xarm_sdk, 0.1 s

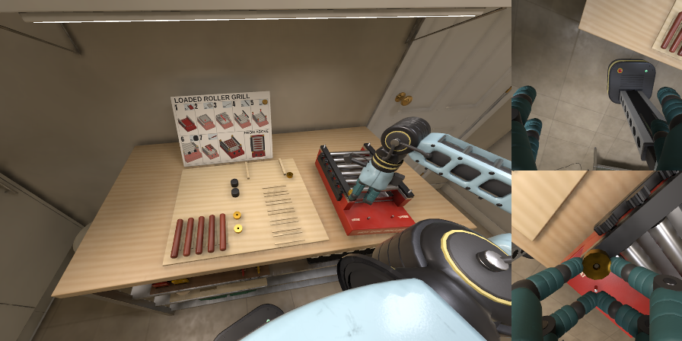R 242 -470 127, 0 0 -100, 41 -91 0, 20, tips 19 -18 130, 19 18 131, -19 5 127, -19 -5 127. L 349 338 388, 0 0 -100, 0 -100 0, 112, tips 19 66 131, 19 -66 131, -19 -66 131, -19 66 131. Base. Head -28 46. Camera 122 -40 559, 61 -33 -72, -48 -88 0
right.set_servo_cartesian([241.9, -469.6, 127.3, 179.9, 0.0, 23.9])
right.set_gripper_position(156)
right.move_thumb(18.9, -18.5, 130.0)
right.move_index(18.6, 18.2, 130.9)
right.move_middle(-18.6, 4.7, 126.5)
right.move_ring(-18.6, -5.4, 126.5)
left.set_servo_cartesian([348.7, 338.3, 388.0, -180.0, 0.1, 0.0])
left.set_gripper_position(850)
left.move_thumb(18.6, 66.1, 131.1)
left.move_index(18.6, -66.1, 131.0)
left.move_middle(-18.6, -66.1, 131.0)
left.move_ring(-18.6, 66.1, 131.0)
base.move(0.0, 0.0, 0.0)
head.move(-28.4, 45.8)

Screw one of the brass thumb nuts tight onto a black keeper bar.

right.set_servo_cartesian([241.2, -465.9, 127.6, 179.9, 0.1, 13.9])
right.set_gripper_position(37)
right.move_thumb(18.9, 3.4, 120.0)
right.move_index(18.6, -17.3, 110.9)
right.move_middle(-18.6, -16.3, 113.5)
right.move_ring(-18.6, 16.1, 113.0)
left.set_servo_cartesian([349.1, 338.6, 387.8, -180.0, 0.1, 0.0])
